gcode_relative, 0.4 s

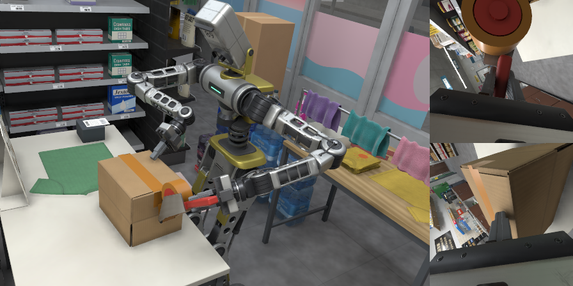R 404 81 217, 77 32 -56, -57 -7 -82, 0. L 438 444 262, 90 -31 -31, -7 60 -79, 22. Base. Camera 942 1235 956, -51 -73 -46, -85 52 12

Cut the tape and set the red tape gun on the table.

T2 G91 G1 X2.7 Y-18.7 Z9.3 A4.7 B0.9 C0.0 S0.0
